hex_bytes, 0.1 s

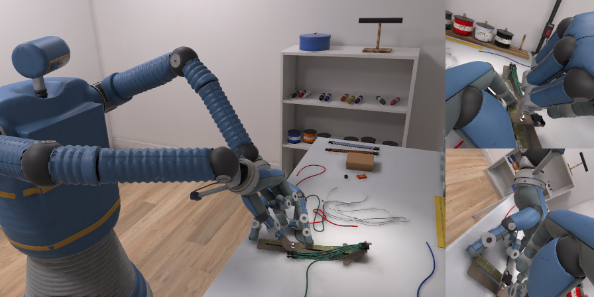R 135 642 955, 46 88 -11, 34 -6 94, 14, tips 26 47 198, 29 102 200, 11 70 120, -18 65 107. L 146 702 985, -16 64 -75, -97 3 23, 96, tips 27 9 198, 27 -154 201, 11 -70 120, -18 -65 106. Camera 729, -2 39 92, 100 4 0

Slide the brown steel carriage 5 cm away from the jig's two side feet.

8117FD821800800800E978008008008008008008008008008008008008067F68038017D4800608800800800800800800800800800800800800
